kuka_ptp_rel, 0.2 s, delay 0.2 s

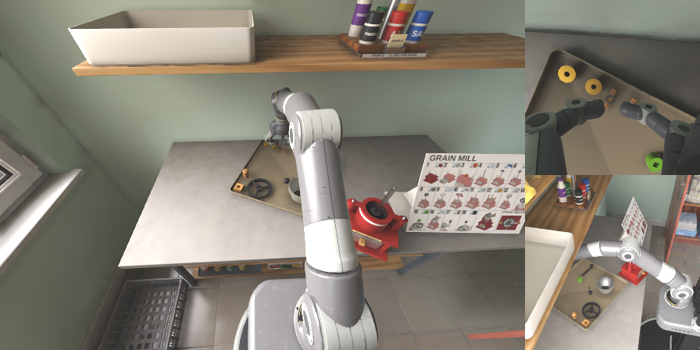R joints -5 47 -2 64 -20 64 77, 818 25 880, 25 -6 -97, 0 -100 6, 20, tips 0 -23 158, 30 125 157, 0 20 160, -30 124 157. Torso joints 635. Base. Camera 20 153 1503, 68 -3 -73, -4 -100 0

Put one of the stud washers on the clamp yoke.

PTP_REL {A1 0.59, A2 0.21, A3 1.06, A4 0.43, A5 -0.82, A6 -0.74, A7 0.82}
GRIP(20.4)
